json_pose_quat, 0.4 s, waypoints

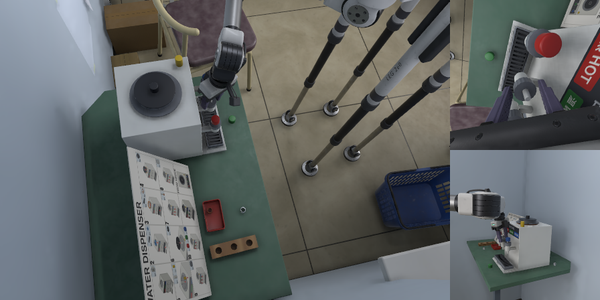R 710 61 173, 20 -3 -98, 89 42 17, 46. Base. Camera 868 558 1121, -15 -32 -94, -95 30 5
{"arm": {"position": [0.710, 0.061, 0.173], "rotation": [0.093, 0.539, 0.836, 0.044], "gripper": 0.046}, "base": [0.000, 0.000, 0.000]}

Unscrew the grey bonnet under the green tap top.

{"arm": {"rotation": [0.093, 0.538, 0.836, 0.044], "gripper": 0.027}}
